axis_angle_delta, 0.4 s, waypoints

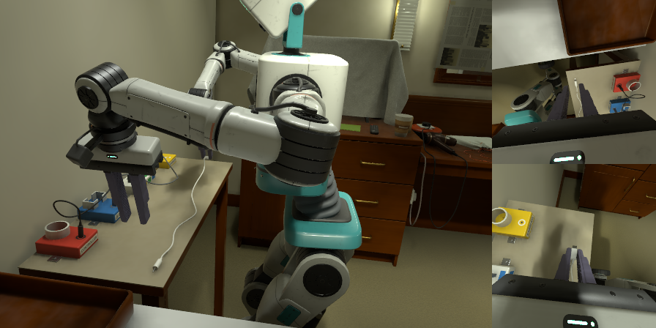R 342 -259 89, -1 -50 -86, -100 2 0, 15. L 332 414 187, -1 -31 -95, 100 -3 0, 26. Base. Camera 62 1032 527, 10 -94 -34, -99 -12 5

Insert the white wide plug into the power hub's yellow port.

right position: 6.9 4.3 2.4; rotation: 1.00 -0.04 0.00 25.7; gripper: 0.0
left position: 0.0 0.0 0.0; rotation: 0.97 0.13 0.20 0.1
base: 0.0 0.0 0.0
